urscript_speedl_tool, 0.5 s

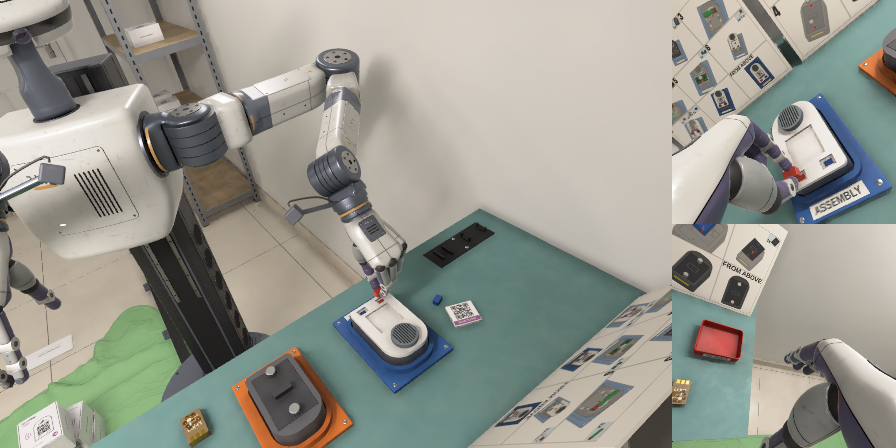R -449 364 347, 0 100 0, 16 0 -99, 96, tips 15 -12 123, 21 106 124, 4 106 125, -13 107 122, -28 104 102. L -18 555 547, 0 100 0, -57 0 82, 0, tips 15 -37 124, 16 -59 125, 7 -45 62, -10 -42 56, -22 -42 51. Base. Camera 631, -10 59 80, 99 17 0

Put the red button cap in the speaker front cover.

speedl(in_tool([0.000, 0.000, 0.000, 0.00, 0.00, 0.00]), a=5) # right
rq_move(0) # right
set_thumb([0.000, 0.000, 0.000]) # right
set_index([0.000, 0.000, 0.000]) # right
set_middle([0.000, 0.000, 0.000]) # right
set_ring([0.000, 0.000, 0.000]) # right
set_little([0.000, 0.000, 0.000]) # right
speedl(in_tool([0.001, -0.001, 0.009, -0.01, 0.01, 0.02]), a=5) # left
rq_move(255) # left
set_thumb([0.000, 0.000, 0.000]) # left
set_index([0.000, 0.000, 0.000]) # left
set_middle([0.000, 0.000, 0.000]) # left
set_ring([0.000, 0.000, 0.000]) # left
set_little([0.000, 0.000, 0.000]) # left
set_base([0.000, 0.000, 0.000])
